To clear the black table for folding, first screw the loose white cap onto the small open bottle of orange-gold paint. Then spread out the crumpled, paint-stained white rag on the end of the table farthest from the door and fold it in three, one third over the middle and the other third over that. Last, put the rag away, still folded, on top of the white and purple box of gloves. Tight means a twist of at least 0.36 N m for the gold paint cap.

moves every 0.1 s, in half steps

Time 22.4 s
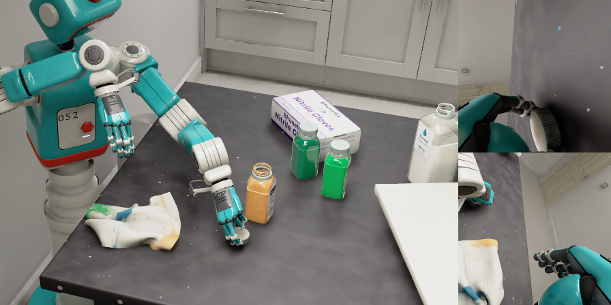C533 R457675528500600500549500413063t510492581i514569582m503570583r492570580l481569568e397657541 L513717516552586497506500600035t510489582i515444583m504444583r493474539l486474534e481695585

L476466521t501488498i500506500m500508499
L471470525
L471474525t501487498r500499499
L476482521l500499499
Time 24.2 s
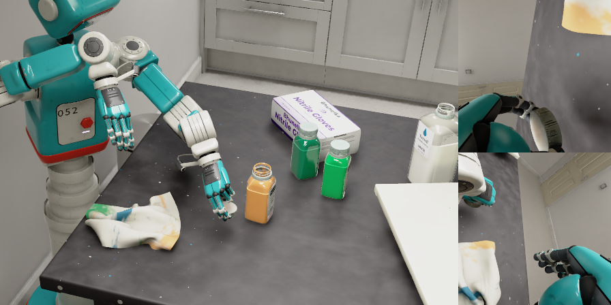C533 R457670529500600500549500413063t510492581i514569582m503570583r492570580l481569568e397653542 L507704521552586497506500600035t512490582i515444582m504445582r494471537l486472533e483695588

R497448503e504458507 L497446503e489448493
R498452501e504460507 L497450503e489450495
R498458501e503462505 L497458503e490452497
R498458501e503462505 L498458501e490452497
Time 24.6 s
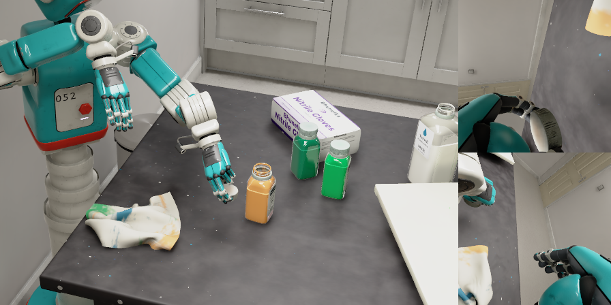C533 R457660529500600500549500413063t510492581i514569582m503570583r492570580l481569568e397644544 L507694521552586497506500600035t511490582i515444582m504445582r494471537l486472533e482685588

R498460501e503464505 L497460503e490452497
R498462501e503462505 L497460503e490452497
R498460501e503462505 L499460504e490452497
R498462501e503464505 L499460504e490452497
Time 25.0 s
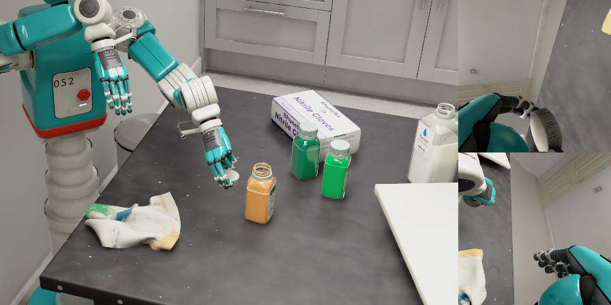C533 R457651529500600500549500413063t510492581i514569582m503570583r492570580l481569568e397635545 L507686521552586497506500600035t511490582i515444582m504445582r494471537l486472533e480675588

R498468501e503466503 L497468503e490456497
R498480501e502476501 L497480503e490466497
L497492503
hold
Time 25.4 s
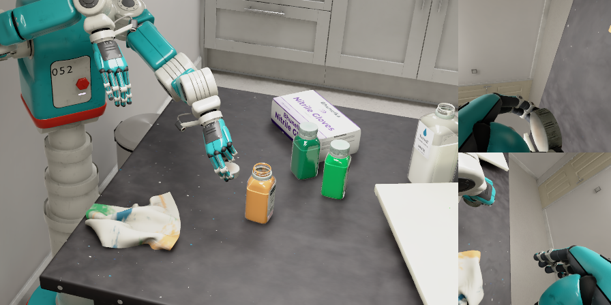C533 R457648529500600500549500413063t510492581i514569582m503570583r492570580l481569568e396630545 L507683520552586497506500600035t511490582i515444582m504445582r494471537l486472533e479669588

hold
L497496503t499486497m501507498
hold
L505496512
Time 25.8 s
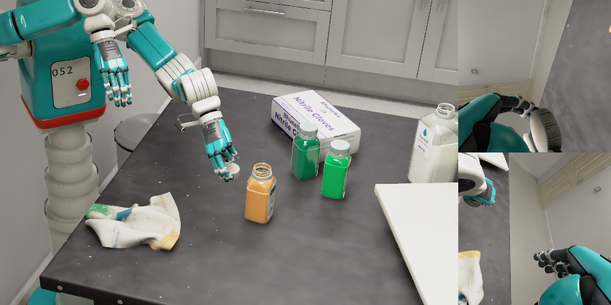C533 R457648529500600500549500413063t510492581i514569582m503570583r492570580l481569568e397630545 L507683520552586497506500600035t510490582i515444582m505445582r494471537l486472533e479669588

L523494531
L541492548
L551490557
L553490557
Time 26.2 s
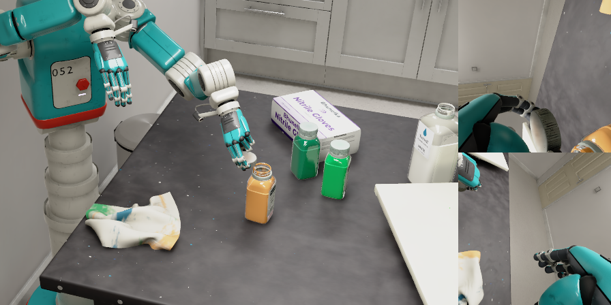C533 R457648529500600500549500413063t510492581i514569582m503570583r492570580l481569568e396630545 L517681530552586497506500600035t510490582i515444582m505445582r494471537l486472533e484671593

L548490552
R498500501 L533492540t502487498
L513494520
hold
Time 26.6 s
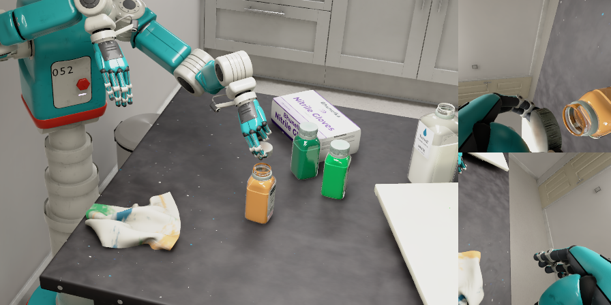C533 R457648529500600500549500413063t510492581i514569582m503570583r492570580l481569568e397630545 L523680536552586497506500600035t511490582i515444582m505445582r494471537l486472533e488671599

hold
L495498503
hold
L497506503
L498520501
L496530501
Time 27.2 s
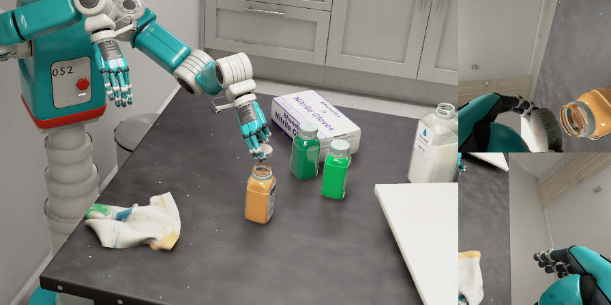C533 R457648529500600500549500413063t510492581i514569582m503570583r492570580l481569568e397630545 L523682536552586497506500600035t511490582i515444582m505445582r494471537l486472533e488672599

L496526501
L496520501
L498514501
L497512503
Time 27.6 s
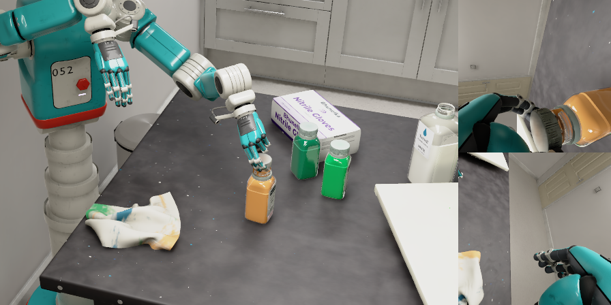C533 R457648529500600500549500413063t510492581i514569582m503570583r492570580l481569568e397630545 L523687536552586497506500600035t511490582i515444582m505445582r494471537l486472533e488675600

L497508503
L495506503
L495508503
L498508501t500485498i499506500
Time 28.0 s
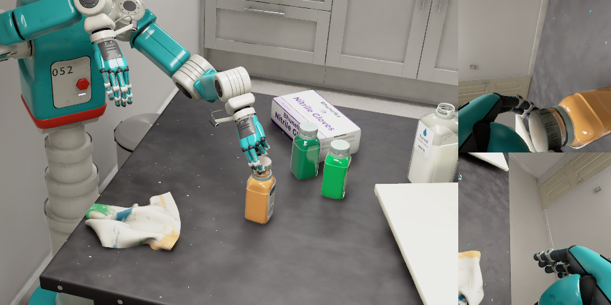C533 R457648529500600500549500413063t510492581i514569582m503570583r492570580l481569568e397630545 L523689536552585497506500600035t510490582i515444582m505446582r494471537l486472533e487676600

L498506501t501483497i499507500m500508499
Lt502481496
Lt502480496i500508500m500509499
hold
L497502503
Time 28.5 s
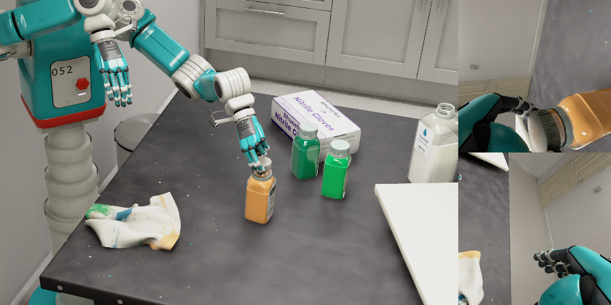C533 R457648529500600500549500413063t510492581i514569582m503570583r492570580l481569568e397630545 L523689536552585497506501600035t510490582i514445583m504446582r494471537l486472533e487676600

L497498503t503481496
L499496502
L500496500
L498498499
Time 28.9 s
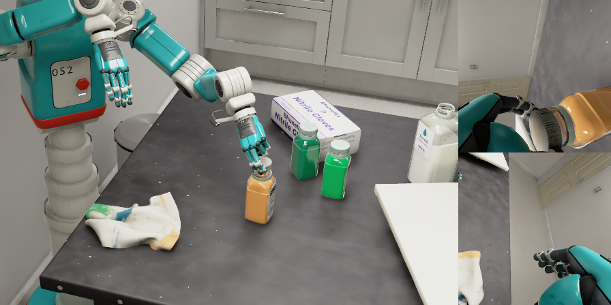C533 R457648528500600500549500413063t510492581i514569582m503570583r492570580l481569568e397630545 L523688535552586497506500600035t511490582i514445583m504446582r494471537l486472533e487675600

L496502501t500483496i500507499m500508498
L495504503t499486498i500506500m500507499
L497508503t499485497
L498508501t500483497
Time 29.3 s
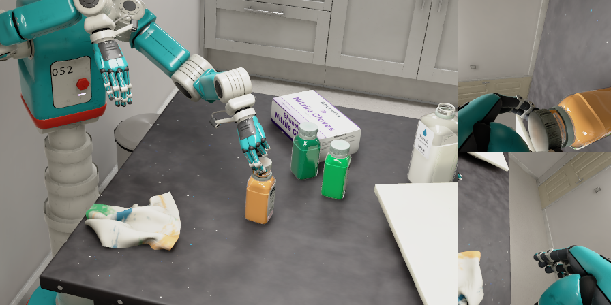C533 R457648529500600500549500413063t510492581i514569582m503570583r492570580l481569568e397630545 L523689535552585497506500600035t510490582i514444583m504446582r494471537l486472533e487675600

Lt501481495i500508499m501509498
Lt502480495
hold
Lt502482497
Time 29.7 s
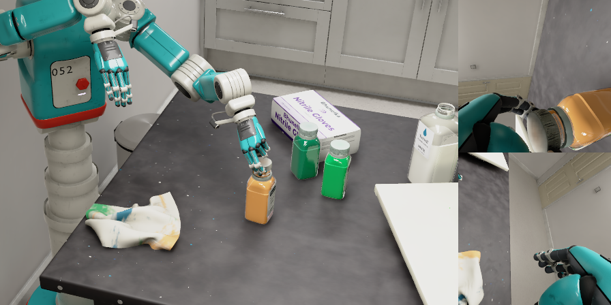C533 R457648529500600500549500413063t510492581i514569582m503570583r492570580l481569568e397630545 L523689535552585497506501600035t510490582i514445582m504446581r494471537l486472533e487675600

L497496503
L497478503
L497460503t502480495
L497450503t501486497i499505500m500506499
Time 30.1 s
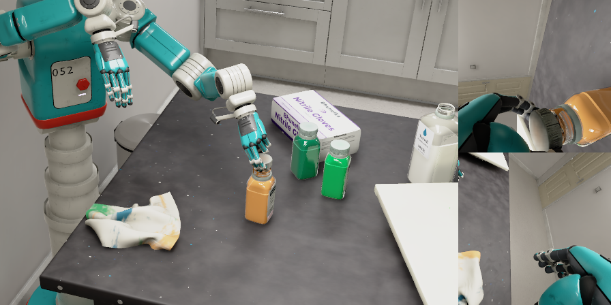C533 R457648528500600500549500413063t510492581i514569582m503570583r492570580l481569568e397630545 L523685535552586497506500600035t511490583i515445582m505446582r494471537l486472533e488674599

L495458503
L495478503
hold
L497498503
hold
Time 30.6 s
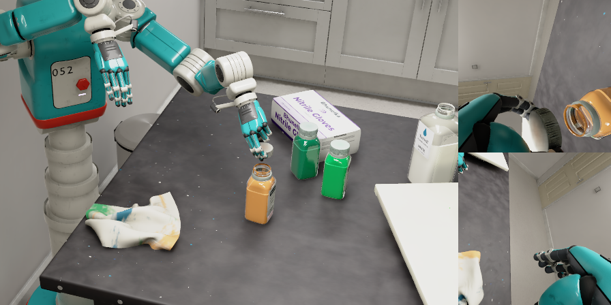C533 R457648529500600500549500413063t510492581i514569582m503570583r492570580l481569568e397630545 L523680535552586497506500600035t511490582i514444583m505445582r494471537l486472533e488671598

L495506503
L496520501503500503500
L496530499
L498528499
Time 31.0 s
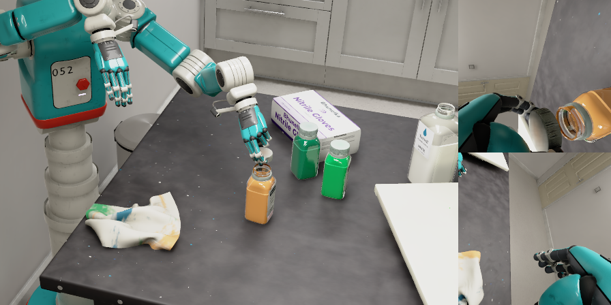C533 R457648529500600500549500413063t510492581i514569582m503570583r492570580l481569568e397630545 L523684535551586498506499600035t511490582i514444583m505445582r494471537l486472533e488672598

L497520503502500501500
L497514503
L495512503
L495510503
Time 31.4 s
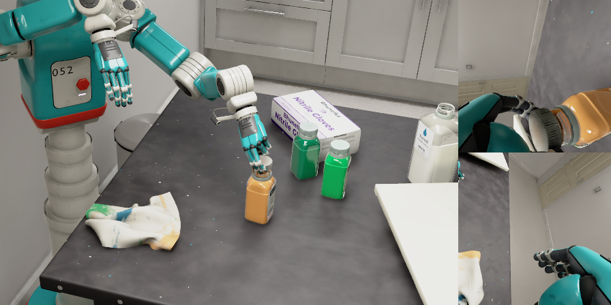C533 R457648529500600500549500413063t510492581i514569582m503570583r492570580l481569568e397630545 L523688535550586499506498600035t511490582i514444583m505445582r494471537l486472533e487673598

L497508503
L497508503
L497506503
hold
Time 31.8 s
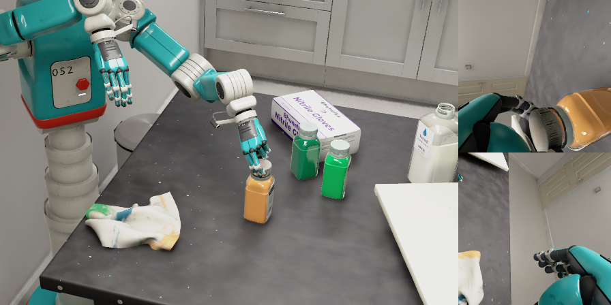C533 R457648529500600500549500413063t510492581i514569582m503570583r492570580l481569568e397630545 L523690535550586499506498600035t511490582i514444583m505445582r494471537l486472533e487674599

hold
R501504513515510491500 Lt500490499i500505500m500506500
R505510522530520481500 Lt500496500i500502500m500502500
R510516534547532471500 Lt500501500i500499500m500499500
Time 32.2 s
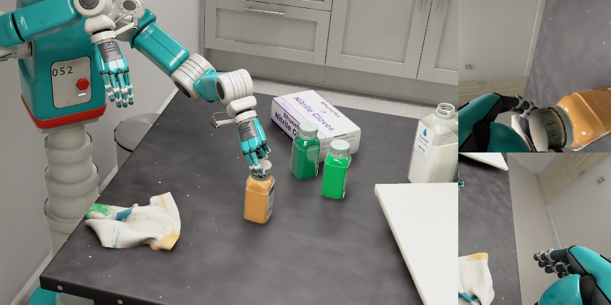C533 R458649531506599510543506410063t510492581i514569582m503570583r492570580l481569568e397631544 L523690535550586499506498600036t511490582i515444583m505445582r494471537l486472533e487674599

R512520542561540464500 Lt500503500i500497500m500497500
R512522549572548461500 Lt500505500i499495500m500495500
R512522551578554462500 Lt500513499i500491500m500490500r500500502l500500501
R509518546582558470500 Lt499510500i501495500m500494501r500502504l500501503
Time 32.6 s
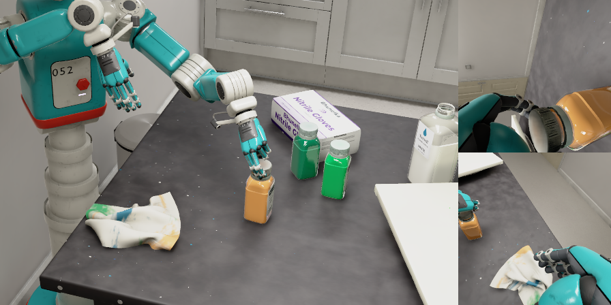C533 R462653541541578547519543412063t510492581i514569582m503570583r492570580l481569568e394638541 L523690535550586499506498600047t511496582i514438583m505439582r494472537l486472533e487674599

R504514540584558479500 L495496503r500501503l501502503
R501510535584558487500 L497482505t499501500i501501500m499500500r500501504l500501503
R500508533584560493500 L499468510
R498508531587560498500 L502464515494496507500r500501502l500500501
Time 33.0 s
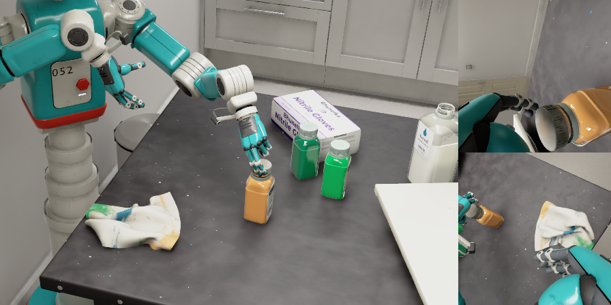C533 R464655549572538558496586450063t510492581i514569582m503570583r492570580l481569568e391646538 L524687536550586499506498600056t510502582i515436583m504436583r494473542l486474537e488673599

R497508528588558502500 L504472518490492514500t500501500i500499500m500499500r500500502l500501502
R494506523587556508500 L505482520486488523500r500500501
R493506521588556513500 L507492520482484528500t500502500i500498500m500498500
R491506518589554517500 L507498522479482532500i500499500
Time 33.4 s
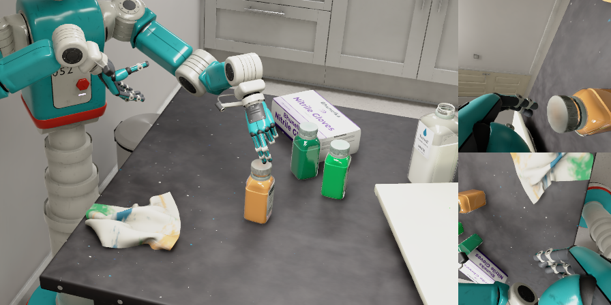C533 R464655553592509537484597516063t510492581i514569582m503570583r492570580l481569568e387653537 L525683539537593494497508600058t510503582i516435583m504435583r494473543l486475539e489673601

R490504516588552519500e478520498 L505502522479482532500t500502500i500499500m500498500
R488504513588550521500e480514499 L505502522479482532500
R489506512589548523500 L505502520479482534500i500499500
R487508509590546528500 L505502520479482534500t500501500i500499500m500499500
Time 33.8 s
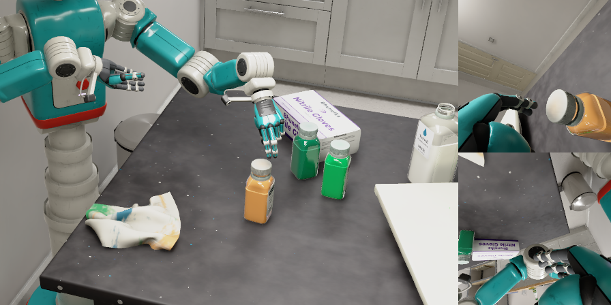C533 R463657555599509506489564576063t510492581i514569582m503570583r492570580l481569568e382657537 L526684543515597483481520596062t510505582i516433583m504433583r494473543l486475539e490675604

R487508509589546530500 L505504520479482532500t500501500i500498500m500498500
R486508507589544530500 L505506520479482532500
R486508505591542530500 L506506518479482532500t500502499m500498500
R486508505591540530500 L504508516479482532500i500499500
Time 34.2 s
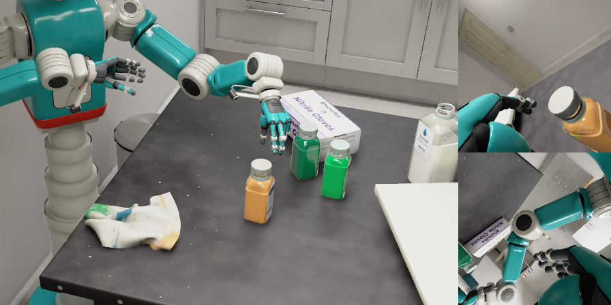C533 R461659556594533488512503599063t510492581i514569582m503570583r492570580l481569568e376659537 L528685546495595469463527589063t510506582i516431582m504431583r494473543l486475539e490679607

R486510505591540532500 L502510515479482532500m500499500
R485510502591538532500 L503512513479482532500t500501500
R485510502593538531500 L503514511479482532500
R485510500593538531500 L501516511479482534500
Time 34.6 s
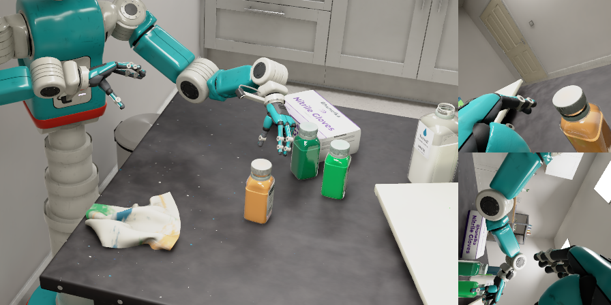C533 R458662556580559495543448574063t510492581i514569582m503570583r492570580l481569568e371656538 L529688548478586454445528578063t510508581i516431582m504430583r494473543l486475539e489682609

R484512500593536531500 L500518508479482534500
R484514500591536530500 L500520506481482532500
R484516498592538528500 L501522504481482532500
R485518496594538529500 L499524504479482532500
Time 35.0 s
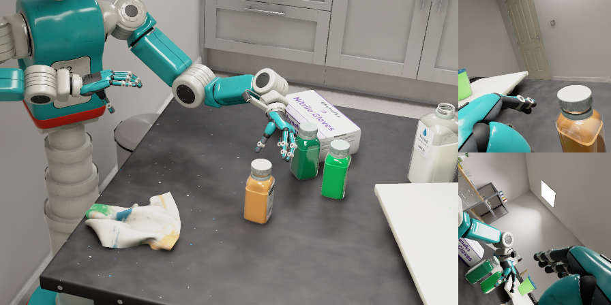C533 R454666556568571520569429515063t510492581i514569582m503570583r492570580l481569568e366648539 L529692549466571438429523566063t510508581i516431582m504430583r494473543l486475539e486686610

R483520495594538527500 L498526501479482532500
R481522495592540526500e491496504 L498528499479482532500
R481522495590540526500e491506504 L498530499479482532500
R481522495586538527500e489508503 L496528499479482532500
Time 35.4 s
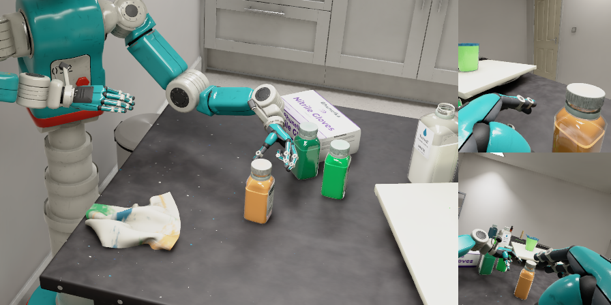C533 R451670555565560546575455452063t510492581i514569582m503570583r492570580l481569568e363646540 L529697548460551424416514553063t510508581i516431582m504430583r494473543l486475539e482690610

R483522494581536523500e491512502 L496528499479482532500
R486516496565530519500e491510502 L498524499482484528500e487506488
R488512499546520512500 L498520499486488523500
R494506500525510507500 L498510499493494513500
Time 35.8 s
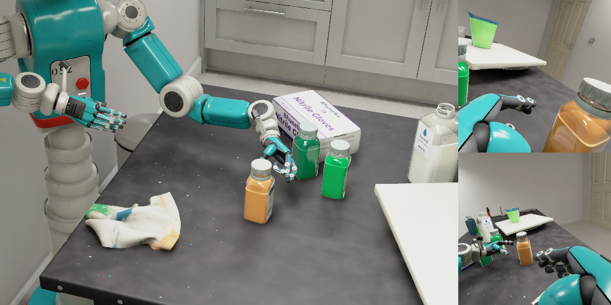C533 R448673554569544557565496424063t510492581i514569582m503570583r492570580l481569568e361648541 L529703547460533414409501542063t510508581i516431582m504430583r494473543l486475539e479692609

L496502501497498503500
hold
hold
R498500501
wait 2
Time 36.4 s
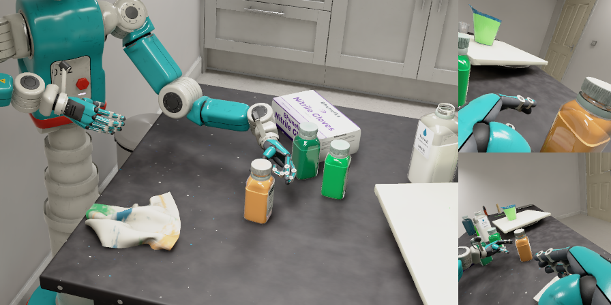C533 R448674554570542558564500423063t510492581i514569582m503570583r492570580l481569568e361648541 L529703547461531413409500541063t510508581i516431582m504430583r494473543l486475539e479693608

Lr500501503l501500501
Li499500500m499500500r499500516l501502510
Li498500500r498482533l500493526
Lm499500500r498465533l496472531
Lr499458521l495457519
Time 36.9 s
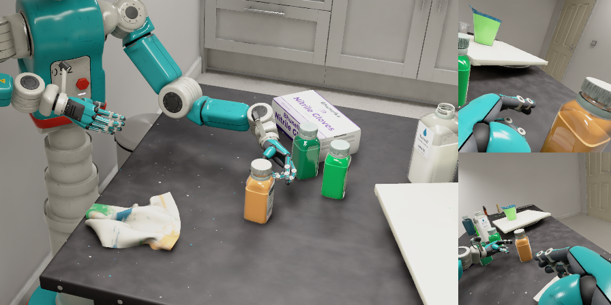C533 R448674554570542558564500423063t510492581i514569582m503570583r492570580l481569568e361648541 L529703547461531413409500541063t510508581i514431582m503430583r492461575l486469564e479693608

Lr500474506l496465505
Lr500488499l498480496
Lr500494499
L494502492l500496498
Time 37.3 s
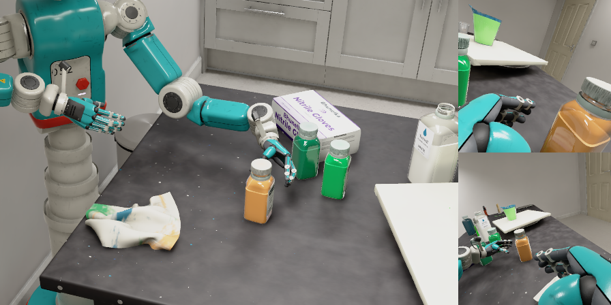C533 R448674554570542558564500423063t510492581i514569582m503570583r492570580l481569568e361648541 L529703547461531413409500541063t510508581i514431582m503430583r492433580l481433568e479693608

L486508476
L480510464
L479508461
L479504463
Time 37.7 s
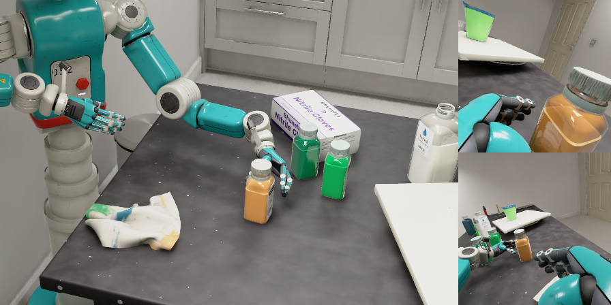C533 R448674554570542558564500423063t510492581i514569582m503570583r492570580l481569568e361648541 L526705540461531413409500541063t510508581i514431582m503430583r492430580l481431567e477692605

L479502463
L484500473
L491498487
hold
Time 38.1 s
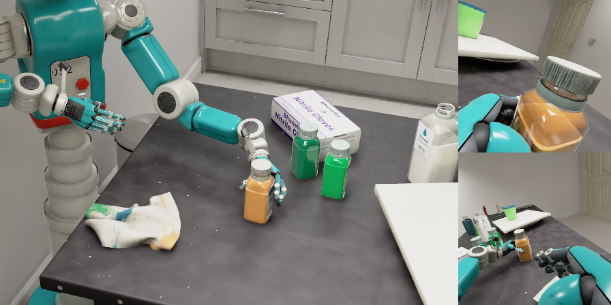C533 R448674554570542558564500423063t510492581i514569582m503570583r492570580l481569568e361648541 L523706534461531413409500541063t510508581i514431582m503430583r492430580l481431567e477690602

L497498503
Lt500493501i500504501m500505500r500505500l500504502
hold
Lt500493500i500506500m500505500
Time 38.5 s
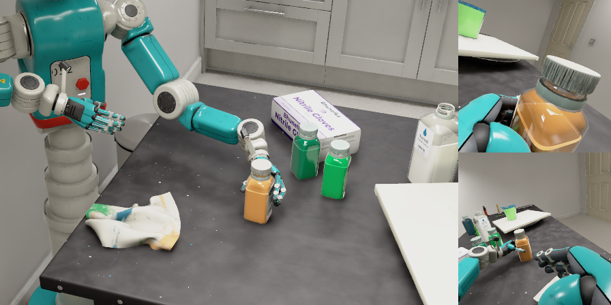C533 R448674554570542558564500423063t510492581i514569582m503570583r492570580l481569568e361648541 L523706534461531413409500541057t510502582i514435583m503435583r492434580l481434569e477690602

Lt500495500m500505500r500504500
Lt500495500i500503500m500505500r500505500l500505502
Lt500494500i500505500m500505500l500512503
Lt500499500i500505500m499505500r500505500
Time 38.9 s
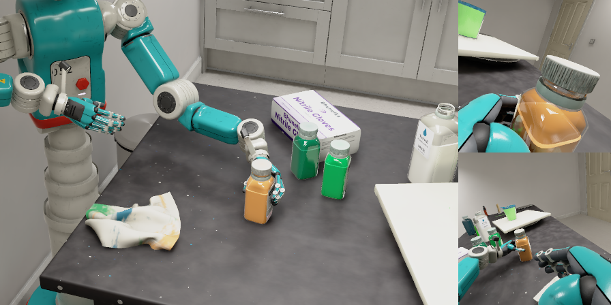C533 R448674554570542558564500423063t510492581i514569582m503570583r492570580l481569568e361648541 L523706534461531413409500541048t510498582i514440583m503440583r492439580l481442572e477690602

Lm499505500r500505500l500508501
Lt500490500m500501500r500505500l501500500
Lt501471496i500510500m500504500l501498500
Lt503458488i500518498m500507499
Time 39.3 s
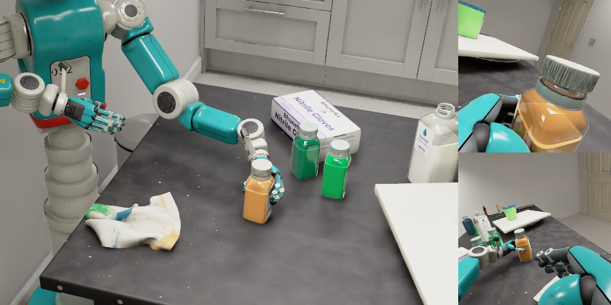C533 R448674554570542558564500423063t510492581i514569582m503570583r492570580l481569568e361648541 L523706534461531413409500541045t511496582i514441583m503441583r492442580l482442572e476690602

Lt503458485i500522497m500511498r500507499l500503501
Lt503459484i500525495m500514497
hold
hold
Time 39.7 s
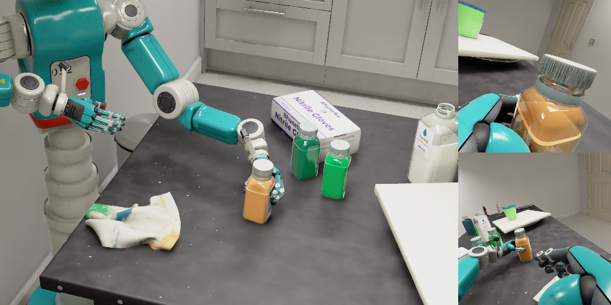C533 R448674554570542558564500423063t510492581i514569582m503570583r492570580l481569568e361648541 L523706534461531413409500541044t512495582i514441583m502442583r491442580l481442572e477690602

Lr501508500
hold
L497484505
L495462505500502500500
L482452512500514500500
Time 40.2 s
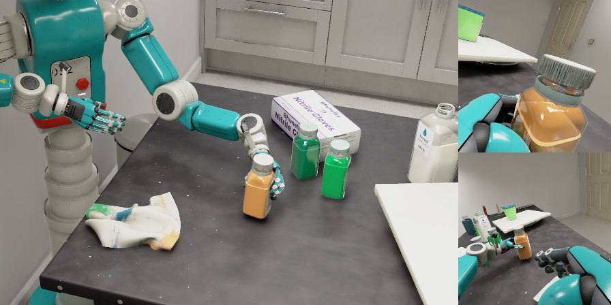C533 R448674554570542558564500423063t510492581i514569582m503570583r492570580l481569568e361648541 L523702535459531414410500543044t512495582i514441583m502442583r492442580l481443572e476691602

L465454524500532500500t501459484i499524496m501513498
L450466532500546500500e518502525
L443476535500554500500
L441484536499556502500
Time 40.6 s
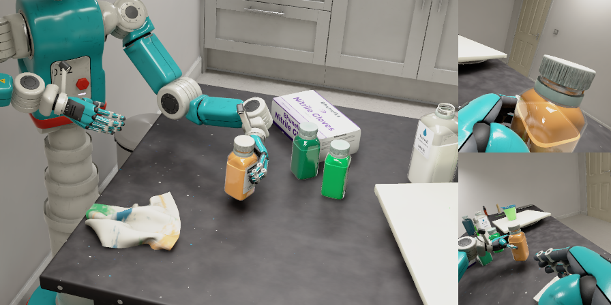C533 R448674554570542558564500423063t510492581i514569582m503570583r492570580l481569568e361648541 L512696541434532432429500570044t511495582i513441583m502441583r492442580l481443572e478692607

L441486534498556501500
L441486534498556499500
L441488534500558500500
R504500501500492500500 L440492534500558500500t501459484r501507499l502502500
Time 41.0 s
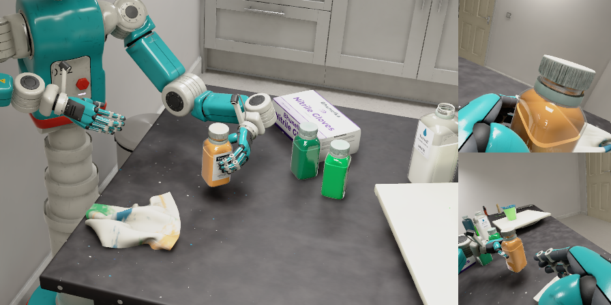C533 R448674554569542558564500424063t510492581i514569582m503570583r492570580l481569568e361648541 L500694549412531464462500593044t511495582i513441583m502441583r492442580l481442572e481691608

R514500495500476500500 L440494532498556499500
R521500489500464500500 L442496532498556499500
R524500486500456500500 L442498530500558500500
R526500488500452500500 L442500530500558500500l500504501e510486492
